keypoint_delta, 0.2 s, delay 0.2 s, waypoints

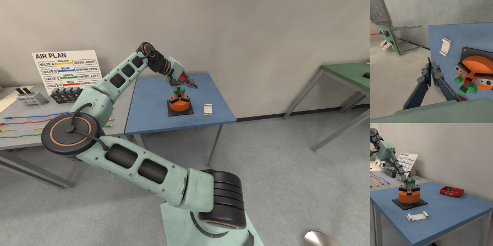R 46 346 594, 69 63 35, -58 77 -26, 4. Base. Camera 1391, 0 74 68, 100 0 0

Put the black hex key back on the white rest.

R535480516458554473456539473 B500500500
